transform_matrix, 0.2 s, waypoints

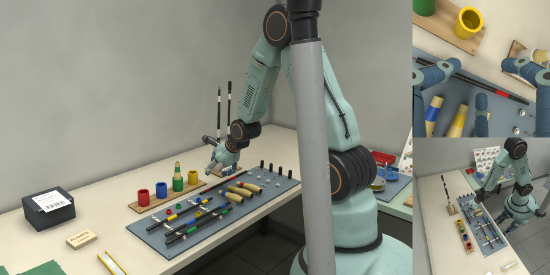R 455 -88 79, 62 -13 -77, -3 -99 14, 58, tips 0 -37 146, 32 19 147, -32 19 146. Base. Camera -342 762 603, 67 -67 -33, -71 -71 1
matrix: 0.782 -0.027 0.623 0.455 0.067 -0.990 -0.127 -0.088 0.620 0.141 -0.772 0.079; gripper: 0.058; thumb: 0.000 -0.037 0.146; index: 0.032 0.019 0.147; middle: -0.032 0.019 0.146
base: 0.000 0.000 0.000

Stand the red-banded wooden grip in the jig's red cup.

matrix: 0.983 -0.009 0.182 0.411 0.009 -0.995 -0.099 -0.140 0.183 0.099 -0.978 0.072
